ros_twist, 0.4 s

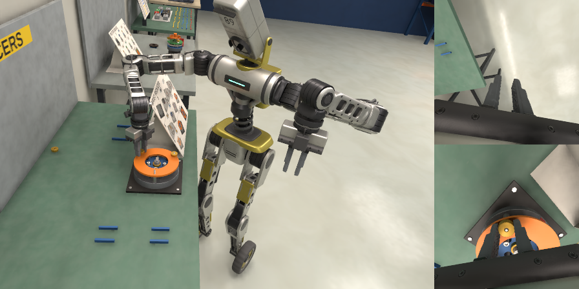R 425 -209 96, 0 0 -100, -100 -9 0, 25. L 431 384 353, 12 3 -99, -24 97 0, 20. Base. Camera 1076 531 824, -71 -42 -56, -58 81 12

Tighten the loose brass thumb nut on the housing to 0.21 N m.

right_twist: {linear: {x: -0.001, y: 0.000, z: 0.000}, angular: {x: 0.01, y: 0.00, z: 1.13}}
right_gripper: {position: 0.040}
left_twist: {linear: {x: 0.000, y: 0.000, z: 0.000}, angular: {x: 0.00, y: 0.00, z: 0.00}}
left_gripper: {position: 0.020}
cmd_vel: {linear: {x: 0.000, y: 0.000}, angular: {z: 0.000}}
